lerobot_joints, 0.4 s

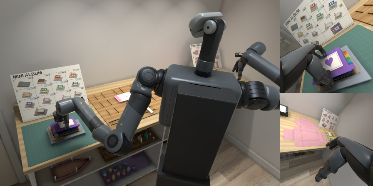R joints 27 79 -12 130 65 -82 50, 538 -282 338, 0 0 -100, 100 0 0, 96, tips 17 -13 122, 29 106 123, 6 107 125, -18 107 121. L joints -49 12 55 115 46 -58 1, 67 677 70, -1 1 -100, -60 -80 0, 31, tips 17 -14 109, 27 -78 109, 6 -45 65, -14 -43 57. Torso joints 720. Base. Camera -700 115 847, 84 15 -52, 21 -97 7
{"right_j1.pos": 26.9, "right_j2.pos": 79.4, "right_j3.pos": -12.0, "right_j4.pos": 129.8, "right_j5.pos": 64.5, "right_j6.pos": -81.6, "right_j7.pos": 49.7, "right_grip.pos": 100, "right_thumb_x.pos": 16.8, "right_thumb_y.pos": -12.7, "right_thumb_z.pos": 121.9, "right_index_x.pos": 29.1, "right_index_y.pos": 106.0, "right_index_z.pos": 123.5, "right_middle_x.pos": 5.6, "right_middle_y.pos": 107.0, "right_middle_z.pos": 124.6, "right_ring_x.pos": -18.0, "right_ring_y.pos": 106.8, "right_ring_z.pos": 121.1, "left_j1.pos": -48.6, "left_j2.pos": 12.4, "left_j3.pos": 55.3, "left_j4.pos": 115.2, "left_j5.pos": 45.5, "left_j6.pos": -58.1, "left_j7.pos": 1.3, "left_grip.pos": 32, "left_thumb_x.pos": 17.0, "left_thumb_y.pos": -14.5, "left_thumb_z.pos": 109.0, "left_index_x.pos": 26.9, "left_index_y.pos": -78.4, "left_index_z.pos": 109.4, "left_middle_x.pos": 5.6, "left_middle_y.pos": -45.0, "left_middle_z.pos": 64.5, "left_ring_x.pos": -13.5, "left_ring_y.pos": -42.6, "left_ring_z.pos": 57.2, "t1.pos": 719.7, "forward.pos": 0.0, "left.pos": 0.0, "turn_left.pos": 0.0}

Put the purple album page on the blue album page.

{"right_j1.pos": 26.9, "right_j2.pos": 79.5, "right_j3.pos": -12.0, "right_j4.pos": 129.8, "right_j5.pos": 64.5, "right_j6.pos": -81.6, "right_j7.pos": 49.7, "right_grip.pos": 100, "right_thumb_x.pos": 16.8, "right_thumb_y.pos": -12.7, "right_thumb_z.pos": 121.9, "right_index_x.pos": 29.1, "right_index_y.pos": 105.9, "right_index_z.pos": 123.5, "right_middle_x.pos": 5.6, "right_middle_y.pos": 107.0, "right_middle_z.pos": 124.6, "right_ring_x.pos": -18.0, "right_ring_y.pos": 106.8, "right_ring_z.pos": 121.1, "left_j1.pos": -47.8, "left_j2.pos": 12.0, "left_j3.pos": 54.4, "left_j4.pos": 113.5, "left_j5.pos": 44.8, "left_j6.pos": -56.5, "left_j7.pos": 0.5, "left_grip.pos": 16, "left_thumb_x.pos": 17.0, "left_thumb_y.pos": -16.5, "left_thumb_z.pos": 109.0, "left_index_x.pos": 26.9, "left_index_y.pos": -76.4, "left_index_z.pos": 109.4, "left_middle_x.pos": 5.6, "left_middle_y.pos": -45.0, "left_middle_z.pos": 63.5, "left_ring_x.pos": -13.5, "left_ring_y.pos": -42.6, "left_ring_z.pos": 56.2, "t1.pos": 719.7, "forward.pos": 0.0, "left.pos": 0.0, "turn_left.pos": 0.0}
